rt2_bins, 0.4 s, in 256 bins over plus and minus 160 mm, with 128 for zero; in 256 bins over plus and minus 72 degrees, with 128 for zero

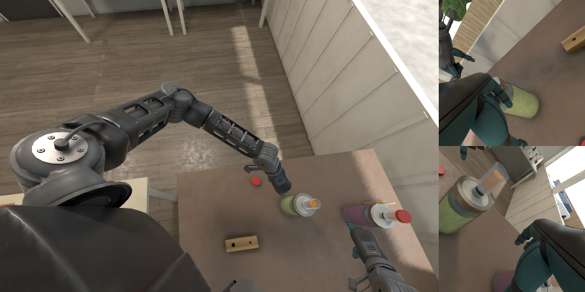R 520 -333 218, 27 -21 -94, 64 77 1, 72, tips 15 -12 123, 15 106 123, 7 43 74, -10 41 66. L 459 -27 181, 32 -5 -95, 17 99 1, 40, tips 15 -9 124, 15 -84 126, 7 -44 74, -10 -40 66. Base. Head 52 69. Camera 195 44 921, 22 28 -93, 78 -62 0

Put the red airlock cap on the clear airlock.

0 128 128 128 128 128 128 64 128 128 128 128 128 128 128 128 128 128 128 128 120 165 64 126 127 139 150 128 128 128 128 128 128 128 128 128 128 128 128 128 128 128 128 128
